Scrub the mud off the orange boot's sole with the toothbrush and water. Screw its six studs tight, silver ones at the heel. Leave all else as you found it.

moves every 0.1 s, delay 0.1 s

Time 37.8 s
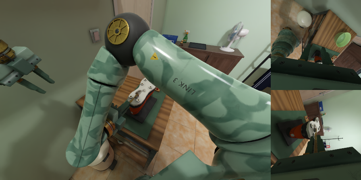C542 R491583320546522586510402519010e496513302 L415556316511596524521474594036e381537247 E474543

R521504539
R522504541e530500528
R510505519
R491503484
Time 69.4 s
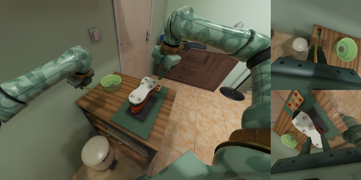C542 R528566348490599511550514414032e600527319 L423584346456585528546495589011e409546271 E474543

R526516502490512493500 L491562511501502506500
R511507500496506496500 L494561512501501504500
L494562513501501504500
L494560513501502503500
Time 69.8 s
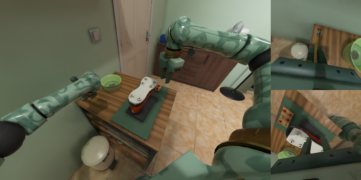C542 R537572349500600500536500407032e602529318 L418613352448580529548499588011e415563271 E474543

L496554510501502502500
L498543506501501502500
L499528502
hold
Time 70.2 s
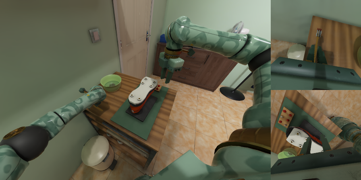C542 R537572349500600500537500407032e601529318 L417631354446578530549501587011e423569272 E474543

L501502500
hold
hold
L500506500
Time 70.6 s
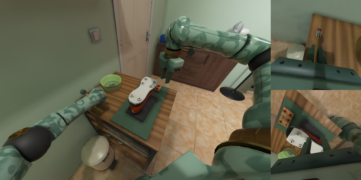C542 R537572349500600500537500407032e601529318 L417633355446578530549500587011e425570272 E474543

L500511500
L500508499
L501502499500500500523
hold
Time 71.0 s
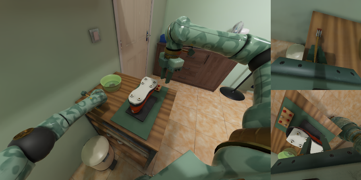C542 R537572349500600500537500407032e601529318 L417636355446578530549500587013e427571272 E474543

hold
hold
L500498500
L500485500
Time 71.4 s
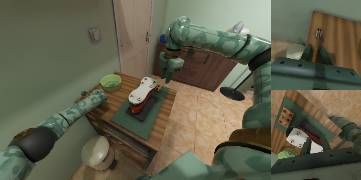C542 R537572349500600500537500407032e601529318 L417636355446579530549500587034e427571272 E474543

L500470499
L501458496e477483499
Re501497499 L503451493e485488500
L504445490e478480498
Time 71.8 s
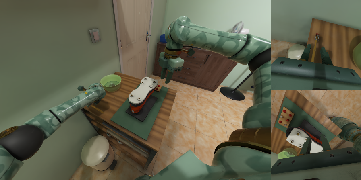C542 R537572349500600500537500407032e602529318 L418622354446578531550500587034e420567271 E474543

L505441487e476474500
L504439485e479474500
L503439483500498499500e484474499
R501499499 L496442475500494497500e480473495
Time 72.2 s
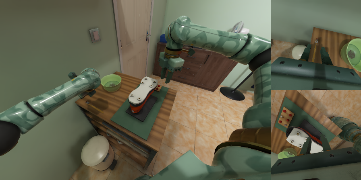C542 R537572349500600500537500407032e602528318 L420597348446578531550500587034e411558270 E474543

L487449468501491495500e473471489
L476462461501486492500
L466474455502482489500
L460486451502479487500
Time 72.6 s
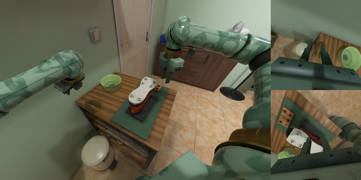C542 R537572349500600500537500407032e602529318 L411577331451583524532491594034e395544262 E474543

L458493450502478487500
L458497451502478487500
L458498451503478487500
L458499451503478487500
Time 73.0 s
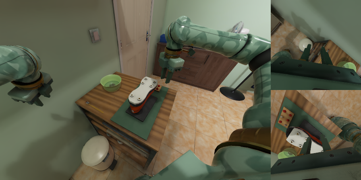C542 R537572349500600500537500407032e602529318 L393575310461591515499483599034e378539242 E474543

L457499451503478486500e474502444
L457500452503478486500
L458501452502478487500
L459500453502479487500
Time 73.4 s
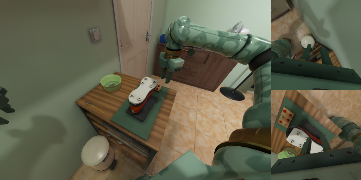C542 R537572349500600500537500407032e602529318 L376575290476597510465482592034e369540217 E474543

L462500456503480488500
L469500464503483490500
L478500475501488493500
L488500487
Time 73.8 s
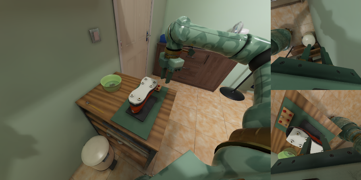C542 R537572349500600500537500407032e602529318 L363575275487599510443485580034e368540202 E474543

hold
L500500500500500500500
hold
hold
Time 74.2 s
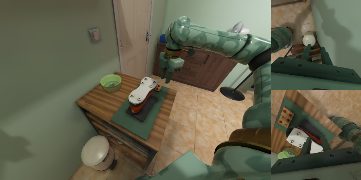C542 R537572349500600500537500407032e602529318 L361575273489599509440486579034e368540199 E474543

hold
B497497502
B491492506
L502498499 B484486510
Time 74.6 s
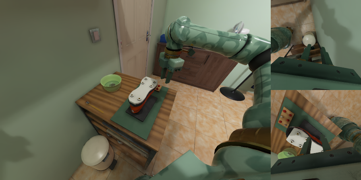C542 R537572349500600500537500407032e602528317 L361576273489599509440486579034e368540198 E474543

L503497498 B478481514
B473476518
B468472521
B465469523
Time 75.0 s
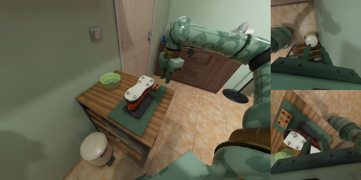C542 R537572349500600500537500407032e601529318 L361575273489599509440486579034e366540201 E474543

B462466525
B460464526
B459464526
B460465526
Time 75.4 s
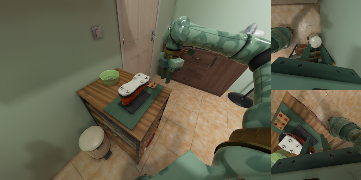C542 R537572349500600500537500407032e601529318 L361575273489599509440486579034e367540199 E474543

B462466525
B465468523
B468471521
B473476518
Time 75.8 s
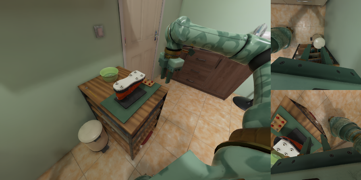C542 R537572349500600500537500407032e601529318 L361575273489599509440486579034e367540199 E474543

B478481514
B484486511
B491492506
B497496503
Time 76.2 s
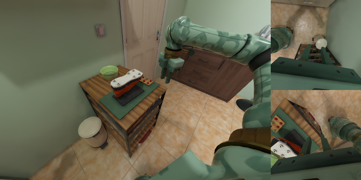C542 R537572349500600500537500407032e601529318 L361575273489599509440486579034e367540199 E474543

B502493505
B506483512
B509471520
B513461528
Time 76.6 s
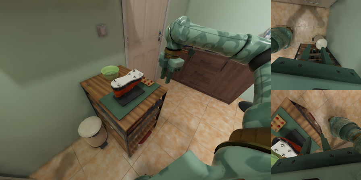C542 R537571349500600500537500407032e602529318 L361575273489599509440486579034e368540199 E474543

B516453534
B519447539
B521441543
B522439544
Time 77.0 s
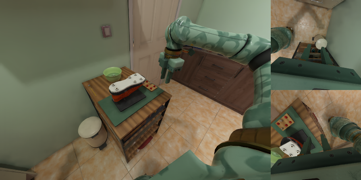C542 R537572349500600500537500407032e601529314 L361575273489599509440486579034e365540199 E474543

B522438545
B522438545
B521441543
B520446539
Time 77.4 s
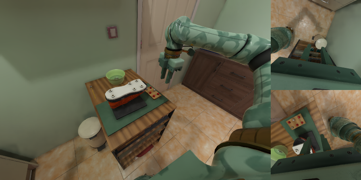C542 R537572349500600500537500407032e601529318 L361575273489599509440486579034e367540199 E474543

B517454534
B513461528
B509472520
B506482513
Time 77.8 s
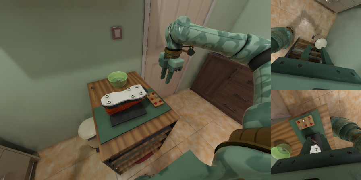C542 R537572349500600500537500407032e601528317 L361575273489599509440486579034e367540198 E474543

hold
R499499499500500500500
R499499498
hold
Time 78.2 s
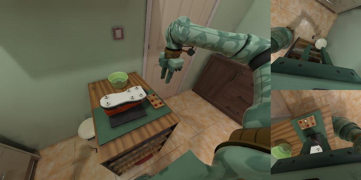C542 R537572349500600500537500407032e602529318 L361575273489599509440486579034e368540199 E474543

hold
hold
hold
hold
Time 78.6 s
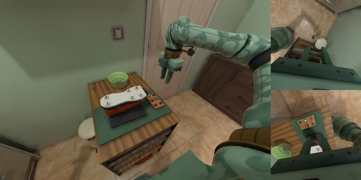C542 R537572349500600500537500407032e602529318 L361575273489599509440486579034e368540199 E474543

R496513511500493500504
R492528524501485500500
R488539534501482500500
R486545540501482500500
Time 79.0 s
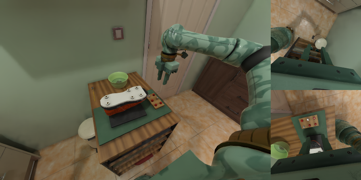C542 R534582357500600500552500415036e597533322 L361575273489599509440486579034e368540199 E474543

R486549541501482500500
R486551539501482500500
R487555532501481501500
R489556522501482501500
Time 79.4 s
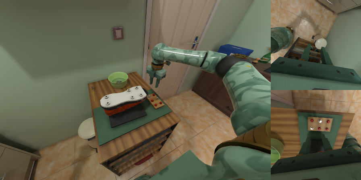C542 R528601372501600499571499429036e587541328 L361575273489599509440486579034e368540199 E474543

R493549511502486500500
R496536503502490500500
R498519499501494501500
hold
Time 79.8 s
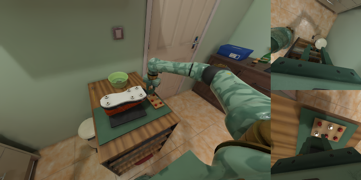C542 R525620376501600499583499444036e580551330 L361575273489599509440486579034e368540199 E474543

R500500500
R500500500501500500500
hold
hold
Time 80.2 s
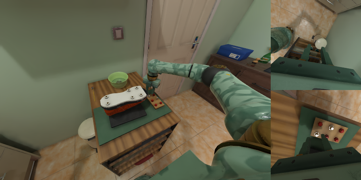C542 R525621376500600500583500445036e580552330 L361575273489599509440486579034e368540199 E474543

hold
R500512498
R499524496e497507500
R499526497
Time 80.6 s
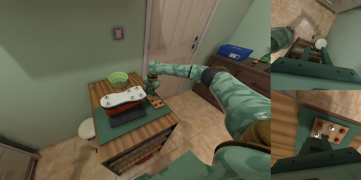C542 R525626375500600500583500445036e580554330 L361575273489599509440486579034e368540199 E474543

R500520499
R500512499500501500500
hold
hold
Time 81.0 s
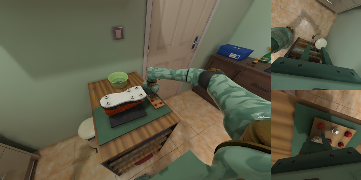C542 R525632375500600500583500444036e578556330 L361575273489599509440486579034e368540199 E474543

R501499499500500500464
hold
hold
hold
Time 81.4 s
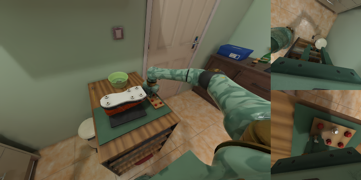C542 R525632375500600500583500444016e579556330 L361575273489599509440486579034e368540199 E474543

hold
hold
R500488500
R501475500
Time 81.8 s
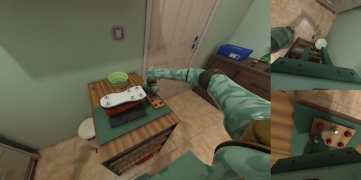C542 R525630374500600500583500444016e579555329 L361575273489599509440486579034e368540199 E474543

R503464503
R505457505500497500500
R505448505500487500500
R503442503500474500500
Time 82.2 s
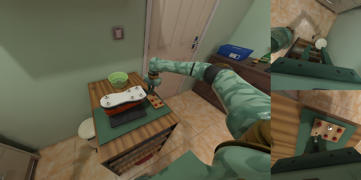C542 R526615376500600500585500447016e581550330 L361575273489599509440486579034e368540199 E474543

R499440499500462499500
R493441494500453499500
R481451484500449499500
R468462474499448500500e486485505
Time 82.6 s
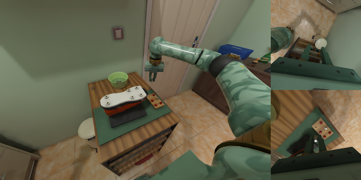C542 R525590375500600501600500504016e582542330 L361575273489599509440486579034e368540199 E474543

R459477467499449500500
R455487463500449500500
R453492461500448500500
R454492462500449500500
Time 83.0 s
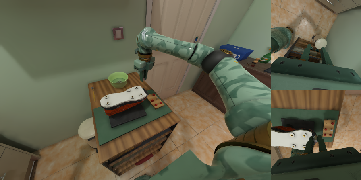C542 R504580359500600500561500579016e572538333 L361575273489599509440486579034e368540199 E474543

R454493462500449500500
R453494461500449500500
R453497461500449500500
R453501462500449500500
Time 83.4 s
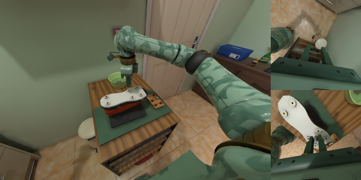C542 R484578342500600501488499599016e554541335 L361575273489599509440486579034e368540199 E474543

R455505464500450500500
R457508466499451500500
R466508472499460500500
R476506480500471501500
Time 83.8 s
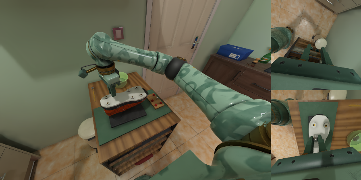C542 R467581327501600500427501569016e536547333 L361575273489599509440486579034e368540199 E474543

R488503490500485501500
hold
hold
hold
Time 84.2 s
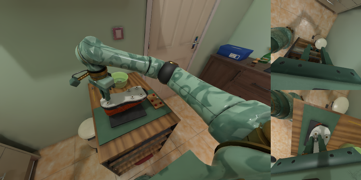C542 R463582325500600500419500558016e532549332 L361575273489599509440486579034e368540199 E474543

R500499499
hold
hold
hold
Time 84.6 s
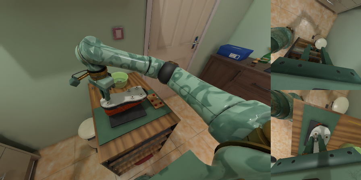C542 R463582325500600500419500558016e532549332 L361575273489599509440486579034e368540199 E474543

hold
R501500500
hold
R501500500
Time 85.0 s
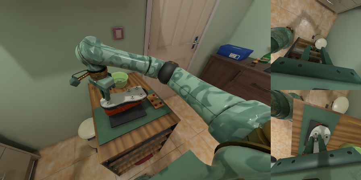C542 R463582325500600500419500559016e532549332 L361575273489599509440486579034e368540199 E474543

hold
hold
R500506499
R499513498
